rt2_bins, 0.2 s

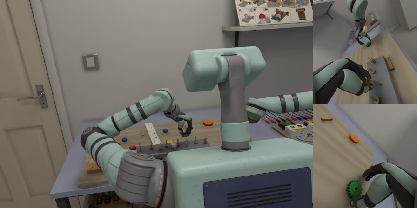R 510 -263 874, 0 0 -100, 97 -25 0, 53, tips 13 6 105, 20 72 106, 6 73 105. L 466 27 938, -1 1 -100, -44 90 1, 7, tips 13 -31 104, 20 -50 105, 5 -50 105. Base. Camera -299 228 1382, 93 -11 -36, -14 -99 -6

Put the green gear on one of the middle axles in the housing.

0 128 128 128 128 128 128 86 128 128 128 128 128 128 128 128 128 130 126 125 128 127 130 255 128 128 128 128 128 128 128 128 128 128 128 128
